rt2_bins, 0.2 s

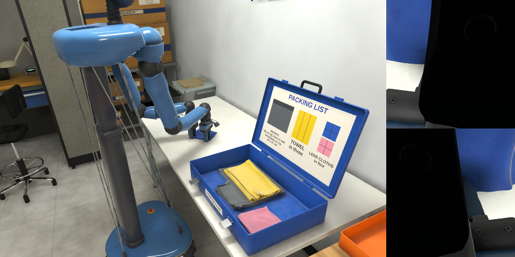R 487 -60 14, 7 3 -100, 90 43 7, 34. L 438 42 14, 6 3 -100, -90 -42 -7, 30. Base. Camera -447 -1327 850, 49 76 -43, 82 -57 -7

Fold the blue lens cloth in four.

0 129 128 128 129 127 128 185 129 129 128 127 126 128 184 128 128 128
